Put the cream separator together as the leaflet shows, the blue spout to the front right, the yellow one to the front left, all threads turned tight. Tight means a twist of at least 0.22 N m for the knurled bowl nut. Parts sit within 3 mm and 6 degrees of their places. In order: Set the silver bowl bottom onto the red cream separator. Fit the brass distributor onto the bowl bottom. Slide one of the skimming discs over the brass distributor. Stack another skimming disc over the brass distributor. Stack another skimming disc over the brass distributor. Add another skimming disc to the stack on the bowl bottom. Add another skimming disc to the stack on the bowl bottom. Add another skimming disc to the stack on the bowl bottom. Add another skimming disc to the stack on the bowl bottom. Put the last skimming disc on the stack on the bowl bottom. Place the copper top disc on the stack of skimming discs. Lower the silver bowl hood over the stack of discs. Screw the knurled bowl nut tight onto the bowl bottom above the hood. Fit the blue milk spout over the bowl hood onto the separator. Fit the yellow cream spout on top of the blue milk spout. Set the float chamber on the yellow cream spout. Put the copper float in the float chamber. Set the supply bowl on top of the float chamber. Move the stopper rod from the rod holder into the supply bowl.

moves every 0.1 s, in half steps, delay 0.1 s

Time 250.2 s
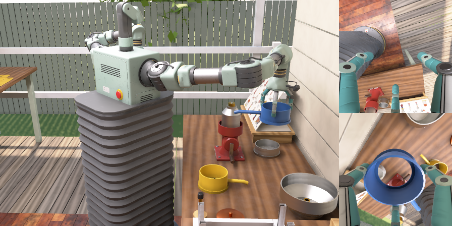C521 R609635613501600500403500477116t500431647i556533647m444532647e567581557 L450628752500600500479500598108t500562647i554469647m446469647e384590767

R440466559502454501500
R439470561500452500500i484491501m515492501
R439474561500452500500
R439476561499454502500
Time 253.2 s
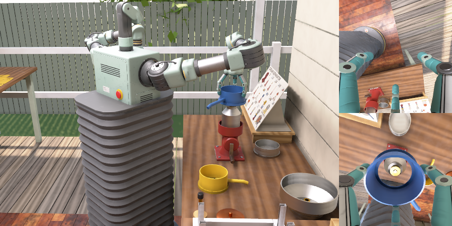C521 R571632653500600500468500405116t500432647i556533647m445533647e574572583 L449628752500600500479500598108t500562647i554469647m446469647e384590767

R498556495
R497564497500504500500
R499566497e508528508
R498568499
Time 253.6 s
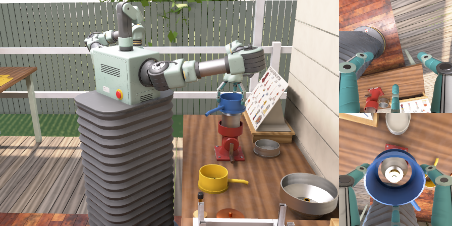C521 R571642653500600500464500407116t500432647i556533647m445533647e575577583 L450628752500600500479500598108t500562647i554469647m446469647e384590767

R498568499
R496570498
R499566497
R499554497
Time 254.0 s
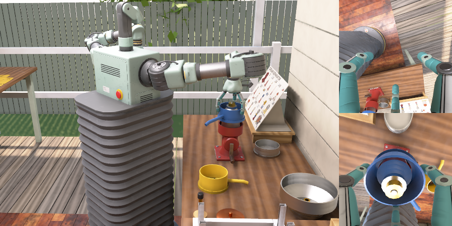C521 R571655653500600500464500407116t500432647i556533647m445533647e576583584 L450628752500600500479500598108t500562647i554469647m446469647e384590767

R499540497
hold
hold
R498498499
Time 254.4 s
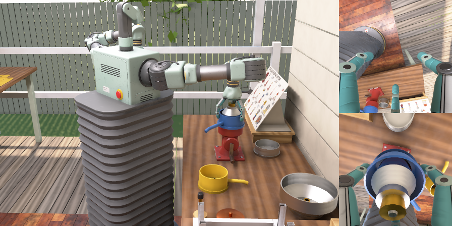C521 R571660653500600500464500407116t500432647i556533647m445533647e577585584 L450628752500600500479500598108t500562647i554469647m446469647e384590767

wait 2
R499504497t500506501i492496501m508496501
R499508497t500499500i500500501m500500501
Rt500498500i501501500m499501500
Rt500497500i502501500m498501500
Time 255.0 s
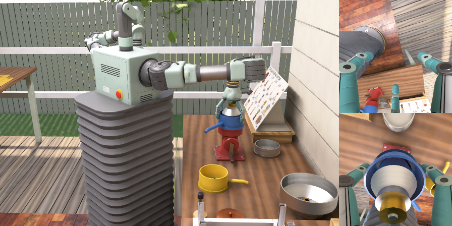C521 R571661653500600500464500407120t500430647i558535647m443534647e577586584 L449628752500600500479500598108t500562647i554469647m446469647e384590767

Rt500497500i503501500m497502500
R498494499t500493500i507503500m493504500
R498474499t500490500i511506500m488506500
R498450499t500493500
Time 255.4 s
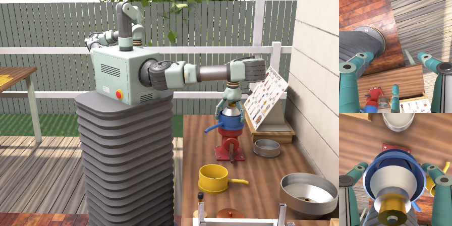C521 R571660653499600500464500407135t500423647i565538647m436538647e577586584 L450628752500600500479500598108t500562647i554469647m446469647e384590767

R499420497t500496500
R497398497
R495384491
R491380481
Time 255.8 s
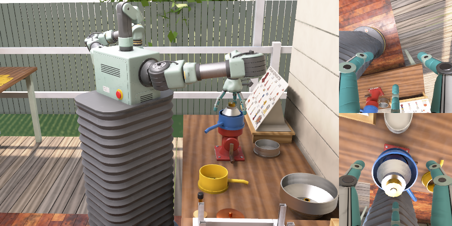C521 R571645653500600500465500407142t500418647i570541647m430541647e576579583 L449628752500600500479500598108t500562647i554469647m446469647e384590767

R483392462
R473408445t500501500e477460451
R462438425
R459466413
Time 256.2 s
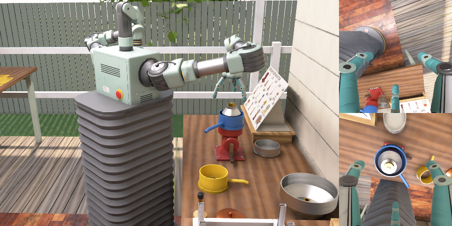C521 R567629645500600500464500407142t500419647i570541647m430541647e572572574 L449628752500600500479500598108t500562647i554469647m446469647e384590767

R461488418
R469498435
R480500461
R491498481
